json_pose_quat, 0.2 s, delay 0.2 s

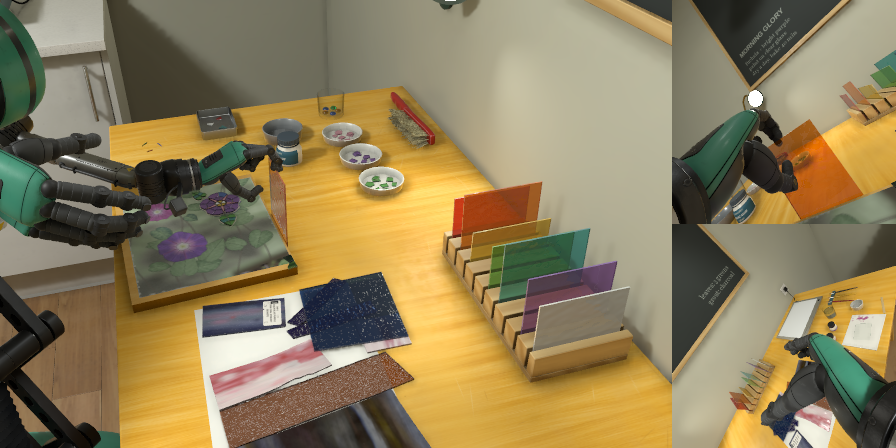R 491 17 453, 33 90 -30, 88 -40 -24, 96, tips 15 -12 123, 21 106 124, 4 106 125, -13 107 122, -28 104 102. L 326 518 130, 52 60 -61, -39 -47 -79, 36, tips 16 -21 106, 17 -73 108, 4 -71 126, -10 -40 66, -21 -39 59. Camera 1001 -409 816, -41 71 -57, 87 49 -2
{"right": {"position": [0.491, 0.017, 0.453], "rotation": [0.400, -0.714, -0.373, -0.437], "gripper": 0.096, "thumb": [0.015, -0.012, 0.123], "index": [0.021, 0.106, 0.124], "middle": [0.004, 0.106, 0.125], "ring": [-0.013, 0.107, 0.122], "little": [-0.028, 0.104, 0.102]}, "left": {"position": [0.326, 0.518, 0.130], "rotation": [0.412, -0.841, 0.311, -0.159], "gripper": 0.036, "thumb": [0.016, -0.021, 0.106], "index": [0.017, -0.073, 0.108], "middle": [0.004, -0.071, 0.126], "ring": [-0.010, -0.040, 0.066], "little": [-0.021, -0.039, 0.059]}}

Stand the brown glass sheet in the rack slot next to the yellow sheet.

{"left": {"position": [0.318, 0.509, 0.130], "ring": [-0.010, -0.041, 0.066]}}
